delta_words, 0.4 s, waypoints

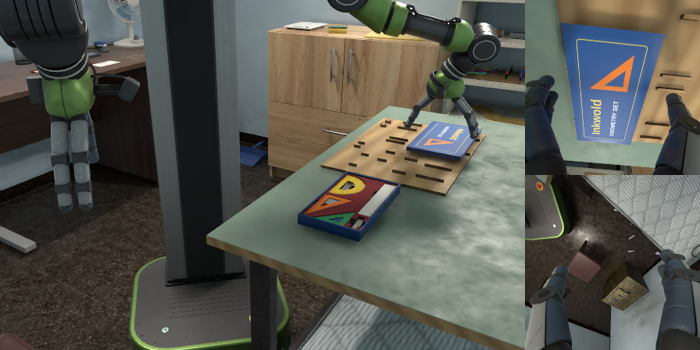R -240 269 597, 0 100 0, 18 0 -98, 126, tips 0 -75 146, 12 74 147, -12 74 147. L 460 427 1215, 2 100 -2, -84 3 54, 126, tips 0 85 139, 12 -84 141, -12 -84 141. Base. Camera 1247, 0 41 91, 100 1 0

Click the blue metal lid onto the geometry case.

R right 0 tipaway 0 L right 30 down 7 away 33 tipaway 0t500500500i500500500m500499500 B500500500
